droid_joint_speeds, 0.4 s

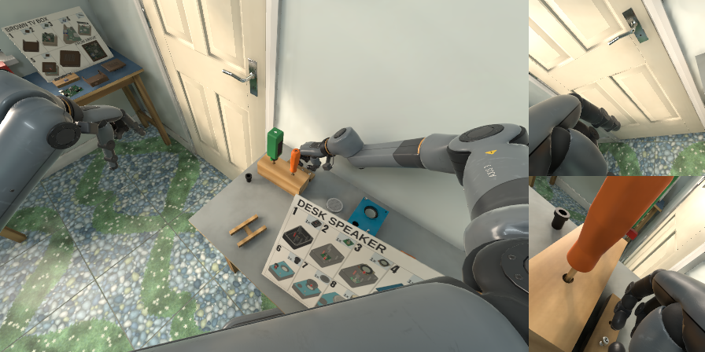R joints 56 57 -102 63 -13 15 95, 619 -276 45, 1 0 -100, 78 62 0, 4, tips 17 32 108, 25 60 109, 6 44 75, -13 40 66. L joints 21 57 -15 124 53 -80 25, 557 236 334, -1 0 -100, -94 34 1, 68, tips 17 12 122, 29 -101 125, 6 -44 75, -13 -40 66. Torso joints 768. Base. Head -11 54. Camera 121 -15 733, 57 -12 -81, -20 -98 0

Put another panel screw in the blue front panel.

[-0.08, -0.15, 0.05, -0.21, 0.05, 0.05, -0.08, 0.96, 0.000, 0.000, 0.000, 0.000, 0.000, 0.000, 0.000, 0.000, 0.000, 0.000, 0.000, 0.000, 0.00, 0.00, 0.00, 0.00, 0.00, 0.00, 0.00, 0.29, 0.000, 0.000, 0.000, 0.000, 0.000, 0.000, 0.000, 0.000, 0.000, 0.000, 0.000, 0.000, 0.000, 0.000, 0.000, 0.000, 0.00, 0.00]
